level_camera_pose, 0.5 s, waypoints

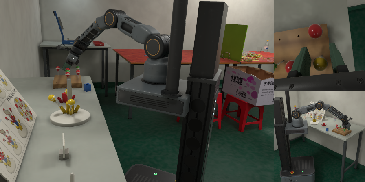R -439 318 1429, -50 85 -15, -28 1 96, 41. Base. Camera 394, 1 30 95, 100 -5 0
R390579607450585485472501596041 B500500500

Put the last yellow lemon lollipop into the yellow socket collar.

R390579607450585485472501596023
